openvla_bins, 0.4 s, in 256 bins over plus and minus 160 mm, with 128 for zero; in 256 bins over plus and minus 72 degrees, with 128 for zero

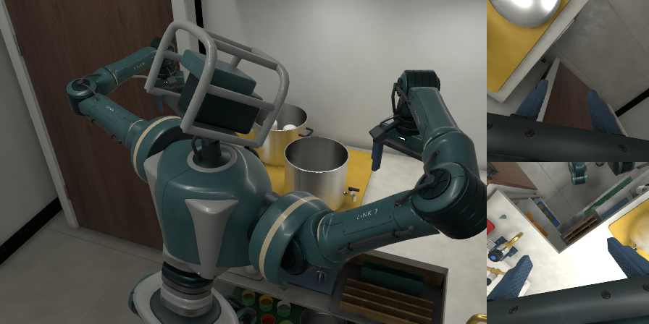R 332 31 977, 4 82 57, -67 -40 62, 110. L -243 -183 1556, 4 82 58, -99 11 -8, 57. Base. Camera 951, -4 -82 -57

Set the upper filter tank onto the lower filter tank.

128 128 128 128 128 128 255 178 133 121 125 68 86 120 128 128 128
